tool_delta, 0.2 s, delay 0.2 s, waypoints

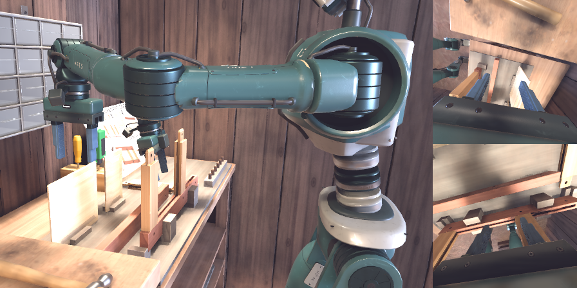R -152 355 1027, 23 97 -1, 21 -4 98, 64. L -291 225 746, 0 100 0, -98 0 20, 64. Base. Camera 1279, 1 24 97, 100 -5 0

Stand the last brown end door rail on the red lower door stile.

R500558488503477498500 L499499500 B500501500
